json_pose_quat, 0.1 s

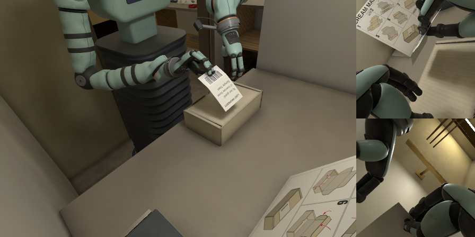R 478 -162 1020, 95 -6 -31, 31 -2 95, 0, tips 13 34 103, 17 42 104, 4 41 105. L 482 -63 975, -3 2 -100, -85 52 4, 30, tips 13 -18 104, 17 -61 105, 4 -61 105. Base. Camera 775 -571 1286, -57 52 -63, 74 66 -12
{"right": {"position": [0.478, -0.162, 1.020], "rotation": [0.428, 0.589, 0.555, 0.402], "gripper": 0.000, "thumb": [0.013, 0.034, 0.103], "index": [0.017, 0.042, 0.104], "middle": [0.004, 0.041, 0.105]}, "left": {"position": [0.482, -0.063, 0.975], "rotation": [0.010, 0.489, -0.872, -0.016], "gripper": 0.030, "thumb": [0.013, -0.018, 0.104], "index": [0.017, -0.061, 0.105], "middle": [0.004, -0.061, 0.105]}, "base": [0.000, 0.000, 0.000]}

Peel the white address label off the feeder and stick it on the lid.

{"right": {"position": [0.474, -0.142, 1.006], "rotation": [0.427, 0.587, 0.557, 0.403], "thumb": [0.016, 0.056, 0.092], "index": [0.016, 0.026, 0.096], "middle": [0.004, 0.030, 0.098]}, "left": {"thumb": [0.012, -0.018, 0.104]}}
